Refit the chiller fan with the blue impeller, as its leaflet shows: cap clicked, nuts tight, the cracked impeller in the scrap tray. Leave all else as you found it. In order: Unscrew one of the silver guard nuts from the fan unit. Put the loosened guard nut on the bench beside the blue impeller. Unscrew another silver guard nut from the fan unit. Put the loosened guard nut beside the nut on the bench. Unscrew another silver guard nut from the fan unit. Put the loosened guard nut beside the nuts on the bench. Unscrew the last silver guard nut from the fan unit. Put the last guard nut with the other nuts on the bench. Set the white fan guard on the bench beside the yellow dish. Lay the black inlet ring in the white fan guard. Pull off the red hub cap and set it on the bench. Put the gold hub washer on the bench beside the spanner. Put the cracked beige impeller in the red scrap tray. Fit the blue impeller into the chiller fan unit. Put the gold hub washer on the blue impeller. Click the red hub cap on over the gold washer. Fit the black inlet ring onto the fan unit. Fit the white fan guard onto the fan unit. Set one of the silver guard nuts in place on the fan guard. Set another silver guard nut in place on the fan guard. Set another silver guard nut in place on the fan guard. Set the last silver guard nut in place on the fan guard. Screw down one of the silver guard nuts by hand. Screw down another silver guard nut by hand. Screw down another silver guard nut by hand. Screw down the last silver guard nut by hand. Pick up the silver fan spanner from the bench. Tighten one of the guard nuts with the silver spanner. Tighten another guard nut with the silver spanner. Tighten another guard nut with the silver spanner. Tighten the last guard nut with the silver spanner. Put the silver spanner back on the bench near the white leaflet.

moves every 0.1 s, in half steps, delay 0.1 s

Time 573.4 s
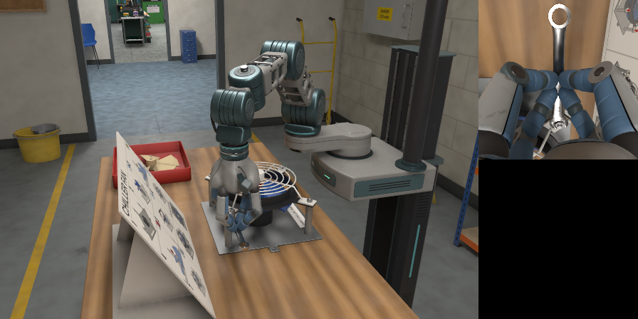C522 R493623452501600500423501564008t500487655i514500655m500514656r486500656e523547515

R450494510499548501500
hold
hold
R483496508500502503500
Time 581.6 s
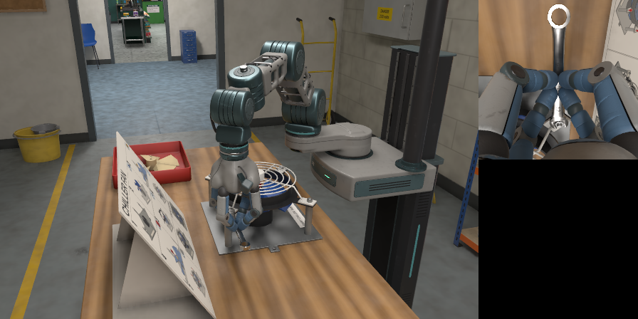C522 R495623453502600501415501552007t500487655i514500655m500513655r486500656e524547516

R469498497497512503500
R469498497497512503500
R470498498496510504500
R470498498496510504500
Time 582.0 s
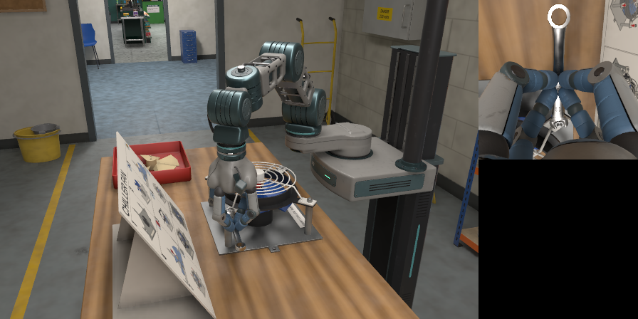C522 R494623452502600501418501558007t500487655i513500655m500513655r486500656e523547515

R467498498499512504500
R467500498499512504500
R469498500497510503500
R469498500496510504500
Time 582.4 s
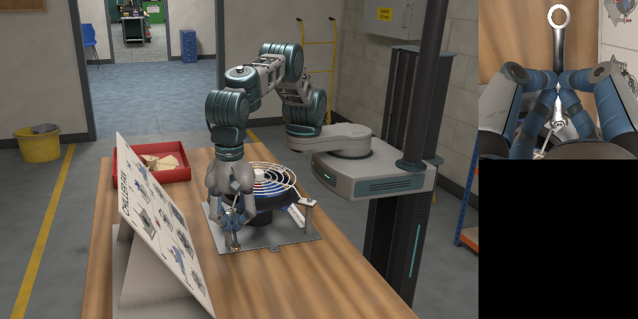C522 R493623452502600501422500563007t500487655i513500655m500513656r486500656e523547515

R466498500497512503500
R467498501497510503500
hold
R497500500499498501500
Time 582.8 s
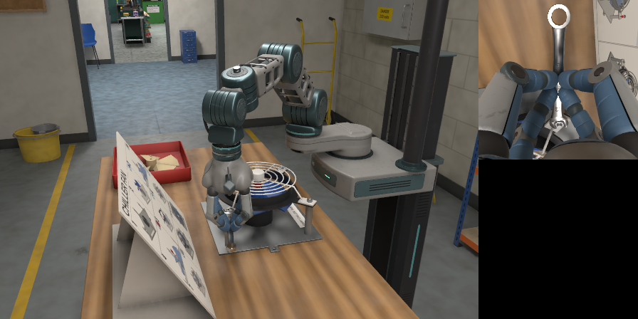C522 R492623452502600501425501567007t500487655i513500655m500513655r486500656e522548515

hold
hold
hold
R492496500
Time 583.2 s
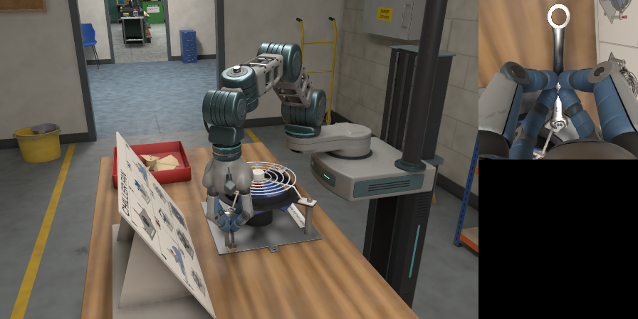C522 R492623452502600501425501566007t500487655i514500655m500513656r486500656e523547515

hold
R494494500497498506500
R499494499496496507500
R503494497496492507500
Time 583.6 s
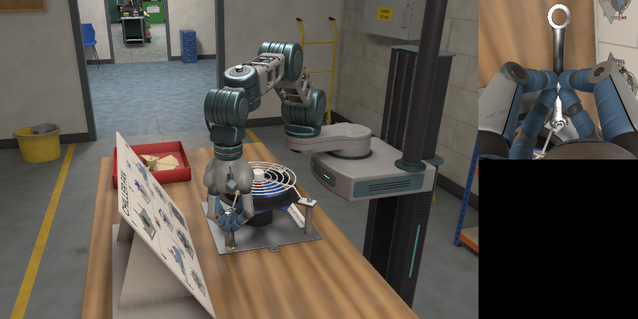C522 R492623452500600500424500565007t500487655i514500655m500514656r486500656e523547515

R507496493499488504500
R513496487500484503500
R519496479500482503500
R519496479500484503500
